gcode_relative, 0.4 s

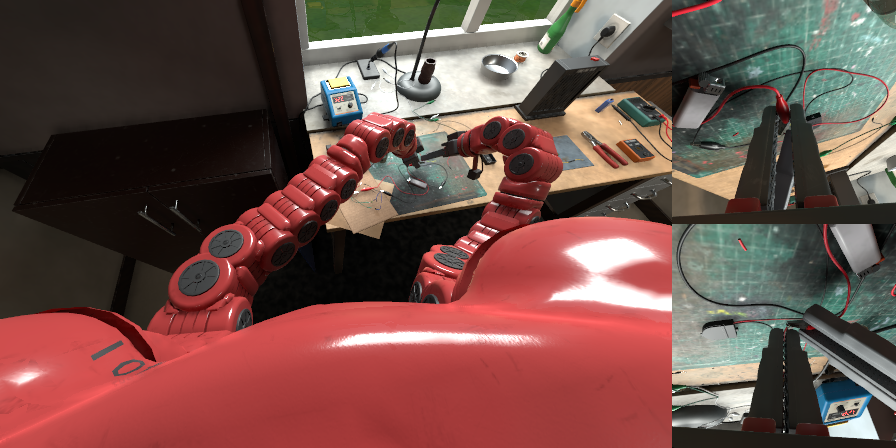R 607 -399 33, 52 30 -80, -18 95 24, 1. L 601 -367 21, 22 -57 -79, 97 7 22, 10. Camera 146 -14 589, 44 -8 -89, -18 -98 0

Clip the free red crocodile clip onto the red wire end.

T1 G91 G1 X4.8 Y0.6 Z1.8 A0.0 B0.0 C0.0 S0.0
T2 G91 G1 X-5.3 Y-0.8 Z-1.2 A0.0 B0.0 C0.0 S0.4
